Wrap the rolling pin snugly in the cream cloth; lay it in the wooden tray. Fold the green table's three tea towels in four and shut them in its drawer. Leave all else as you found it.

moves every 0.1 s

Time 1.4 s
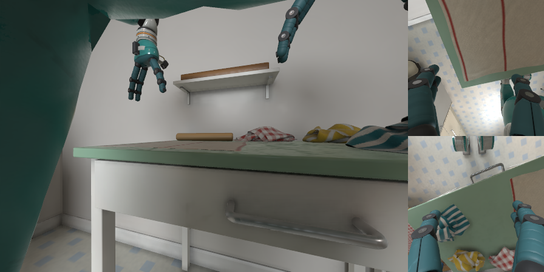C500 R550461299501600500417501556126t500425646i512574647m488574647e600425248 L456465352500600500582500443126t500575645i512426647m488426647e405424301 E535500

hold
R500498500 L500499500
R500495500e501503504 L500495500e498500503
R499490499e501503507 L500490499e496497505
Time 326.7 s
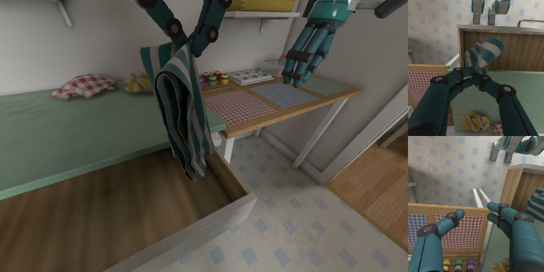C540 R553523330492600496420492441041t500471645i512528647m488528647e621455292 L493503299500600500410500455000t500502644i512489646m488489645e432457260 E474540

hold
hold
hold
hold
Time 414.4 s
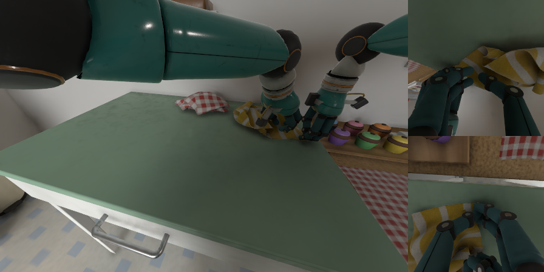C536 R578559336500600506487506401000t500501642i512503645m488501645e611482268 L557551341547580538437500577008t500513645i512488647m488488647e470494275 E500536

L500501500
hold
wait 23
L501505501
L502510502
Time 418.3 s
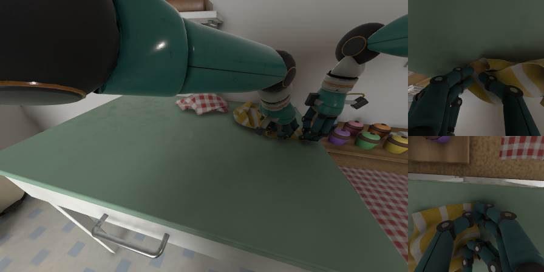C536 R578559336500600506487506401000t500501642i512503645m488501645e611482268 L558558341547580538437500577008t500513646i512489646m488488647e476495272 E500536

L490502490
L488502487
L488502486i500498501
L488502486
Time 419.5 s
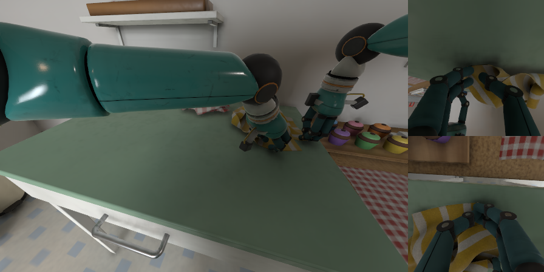C536 R578559336500600506487506401000t500501642i512503645m488501645e611482268 L546557327547579539437500577008t500513646i512488646m488488647e451503276 E500536

Li500497501
hold
hold
hold
hold
Li500497502
hold
hold
hold
hold
hold
hold
Li500496501
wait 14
L492502495
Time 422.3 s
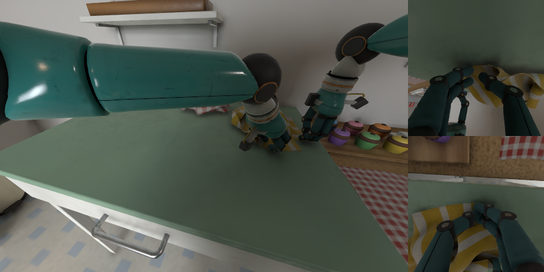C536 R578559336500600506487506401000t500501642i512503645m488501645e611482268 L546557327547580539437500577008t500513646i512488647m488488647e451503276 E500536

L485502491
L481502490
L480503490i500499501
L481503490
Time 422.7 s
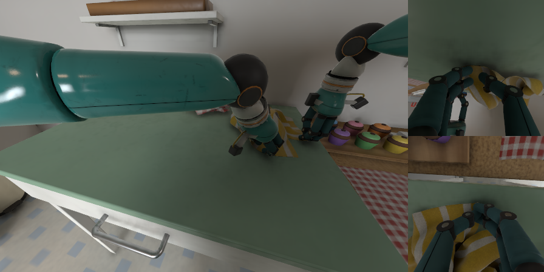C536 R578559336500600506487506401000t500501642i512503645m488501645e611482268 L538557323547579539437500577009t500513646i512486647m488488647e442505275 E500536

L481503490
L480503490
L480503490i500500501
L480503489i500501500
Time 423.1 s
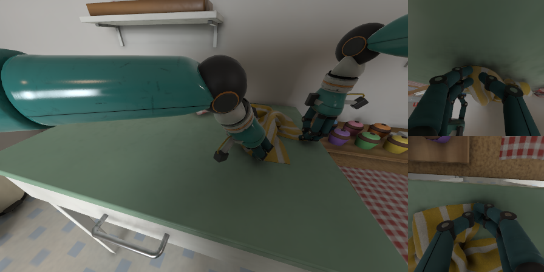C536 R578559336500600506487506401000t500501642i512503645m488501645e611482268 L530557318547579539437500577009t500513646i512487647m488488647e432506274 E500536

L480503489
L480503490
L482502491i500499500
L489502494499500500500
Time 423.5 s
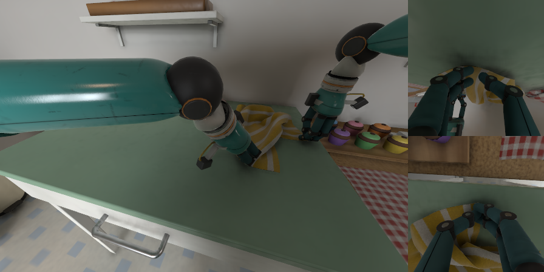C536 R578559336500600506487506401000t500501642i512503645m488501645e611482268 L523557314547579539437499577008t500513646i512488647m488488647e424507272 E500536

L496502498i500499500
hold
hold
hold
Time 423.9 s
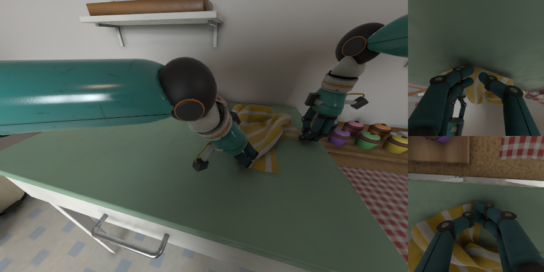C536 R578559336500600506487506401000t500501642i512503645m488501645e611482268 L521557313547580538437500577008t500513646i512488646m488488647e423507271 E500536

R500496500 L500495500
R501491500 L500489500
R501487501m500485492 L501484500
R500487500t500515491 L503485499500500501500t500503500i500497500m500496500
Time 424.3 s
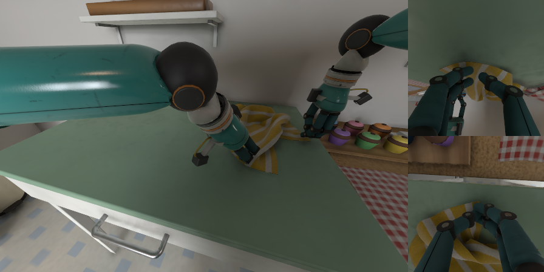C536 R578556336501600506487506401000t500501642i512503645m488502646e611480267 L521553313547580538437500577008t500513646i512488647m488488647e422505272 E500536

R499489501499502500500t500508495i500492496m500491495 L508487499496498505500
R499491503498503500500t500498500i500499499m500500498 L513488498492497509500t500503500i500497500
R500492504498504501500t500483502i500513501m500513500 L516488497491496510500t500505500i500495500m500495500
R500492504498504501500t500489503i500506502m500507501 L516489497491496511500t500503500i500497500m500497500
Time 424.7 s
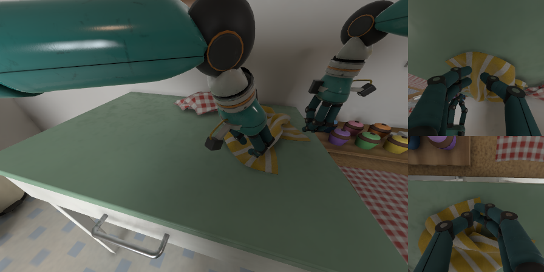C536 R578551337500600504483504402000t500497642i512506645m488505645e610479268 L526548312537587532434500575016t500517646i512484647m488484647e432499278 E500536

R499492503499504500500t500483503i500512502m500514502 L516489497490497511500t500506500i500494500m500493500
R500492503499504500500t500493501i500505501m500507501 L516489497490497511500t500503500i500497500m500497500
R501493503498504500500t500487500i500512500m500513500 L515489497491496511500t500507500i500493500m500493500
R500493503498504501500t500489500i500511500m500512500 L514490497492496510500i500494500
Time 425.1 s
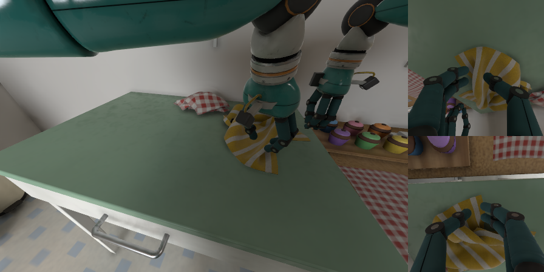C536 R578547338500600501477501403019t500481645i512517647m488517647e609477270 L533543311520596520430500571027t500523646i512479647m488479647e449491281 E500536

R499496502m500509500 L509494498495498506500
R499499501
L500500500m500499500
L500500500500500500500
